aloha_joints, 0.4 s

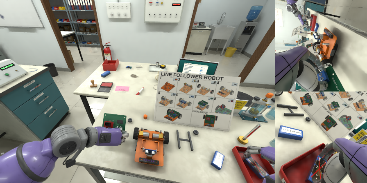R joints -22 35 52 102 75 -62 -40, 236 -535 32, 0 0 -100, 100 7 0, 66, tips 15 7 125, 24 88 125, 7 88 126, -10 43 56. L joints 49 45 -52 119 60 -42 -71, 439 28 97, 67 -23 -71, 32 95 0, 21, tips 15 -30 124, 24 -66 125, 6 -65 125, -10 -43 56. Torso joints 477. Base. Camera 149 -14 560, 78 -13 -61, -16 -99 0
[0.848, 0.789, -0.911, 2.084, 1.046, -0.740, -1.238, 0.21, 0.015, -0.030, 0.124, 0.024, -0.066, 0.125, 0.006, -0.065, 0.125, -0.010, -0.043, 0.056, -0.391, 0.607, 0.900, 1.778, 1.312, -1.086, -0.702, 0.69, 0.015, 0.007, 0.125, 0.024, 0.088, 0.125, 0.007, 0.088, 0.126, -0.010, 0.043, 0.056, 0.477, 0.000, 0.000, 0.000]

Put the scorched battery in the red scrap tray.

[0.848, 0.789, -0.911, 2.085, 1.044, -0.740, -1.238, 0.06, 0.015, -0.051, 0.117, 0.023, -0.056, 0.122, 0.005, -0.056, 0.120, -0.011, -0.042, 0.056, -0.387, 0.601, 0.891, 1.769, 1.308, -1.076, -0.713, 0.73, 0.015, 0.005, 0.125, 0.024, 0.090, 0.125, 0.007, 0.089, 0.125, -0.010, 0.043, 0.057, 0.477, 0.000, 0.000, 0.000]
